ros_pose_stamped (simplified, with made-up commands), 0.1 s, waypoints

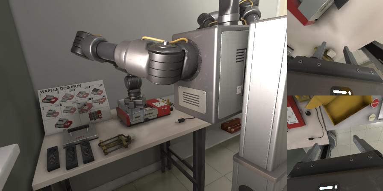R 450 -338 312, 0 0 -100, 0 -100 0, 110. L 429 198 91, 0 0 -100, -81 -59 0, 56. Base. Camera -311 540 452, 85 -45 -27, -49 -87 -9
right_pose: {position: {x: 0.4499, y: -0.3376, z: 0.3123}, orientation: {x: -1.000, y: 0.000, z: 0.000, w: 0.001}}
right_gripper: {position: 0.1100}
left_pose: {position: {x: 0.4286, y: 0.1980, z: 0.0909}, orientation: {x: -0.891, y: 0.454, z: 0.000, w: 0.000}}
left_gripper: {position: 0.0564}
base: {forward: 0.0000, left: 0.0000, turn_left: 0.000}

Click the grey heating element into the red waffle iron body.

right_pose: {position: {x: 0.4500, y: -0.3373, z: 0.3123}, orientation: {x: -1.000, y: 0.000, z: 0.000, w: 0.000}}
left_pose: {position: {x: 0.4049, y: 0.2330, z: 0.0888}, orientation: {x: -0.804, y: 0.594, z: 0.000, w: 0.001}}
